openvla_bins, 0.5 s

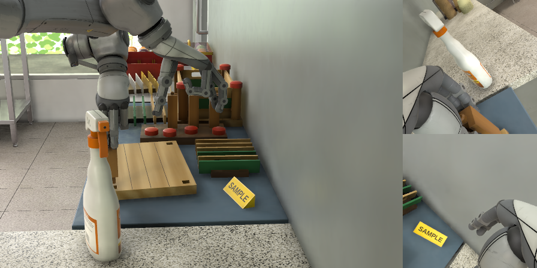R -27 -54 1051, -1 94 33, 96 -8 26, 104, tips 9 -10 133, 26 112 135, 7 113 135, -11 43 72. L -199 14 1172, 0 95 31, -20 -30 93, 22, tips 15 -31 134, 25 -69 135, 7 -70 135, -11 -47 60. Base. Camera 1336, 1 -94 -33

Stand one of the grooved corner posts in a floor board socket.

128 128 128 128 128 128 255 128 128 128 128 128 128 128 128 128 128 128 128 130 133 129 126 125 127 17 128 128 127 128 128 128 128 128 128 128 128 128 128 128 128
